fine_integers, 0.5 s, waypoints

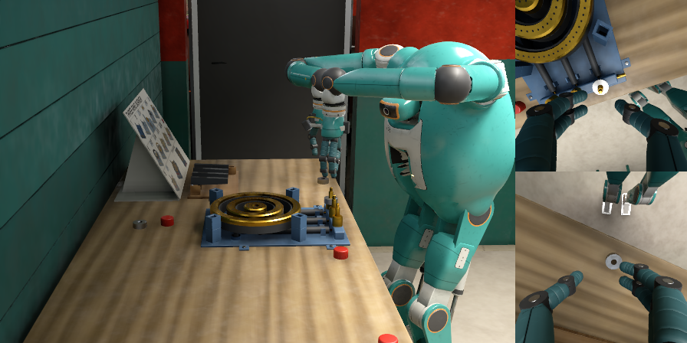R 331 -144 89, 1 0 -100, -11 99 0, 52, tips 0 -35 146, 12 34 147, -12 34 147. L 460 179 137, 0 0 -100, -67 -74 0, 38, tips 0 28 145, 12 -27 147, -12 -27 146. Base. Camera 1263 1697 628, -35 -89 -28, -93 36 0
33140,-14388,8870,-1743,31248,9,5154,0,-3472,14571,1152,3417,14654,-1151,3368,14671,46003,17882,13659,29256,-11348,-15,3823,0,2821,14508,1152,-2736,14650,-1152,-2689,14627,0,0,0

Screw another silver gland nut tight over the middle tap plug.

33285,-11829,6139,-12454,28749,38,5173,0,-3483,14567,1152,3428,14647,-1151,3414,14662,46004,17891,13581,29252,-11348,-16,3829,0,2695,14497,1152,-2665,14641,-1152,-2589,14619,25,-3,-4
